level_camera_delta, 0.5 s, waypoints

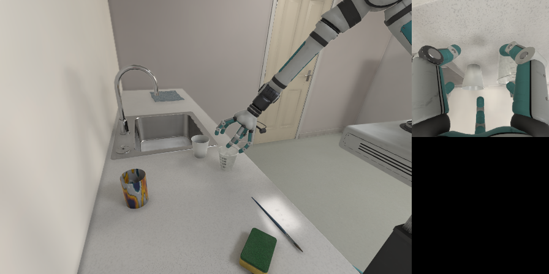R 116 382 733, -56 82 -7, -59 -46 -66, 117, tips 0 -67 147, 63 -21 147, 39 54 147, -39 54 147, -63 -21 146. Camera 472, 1 45 89, 100 -3 0

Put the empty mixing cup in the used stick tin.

R492453444500485500501i500500500m500500500r500500500l500500500
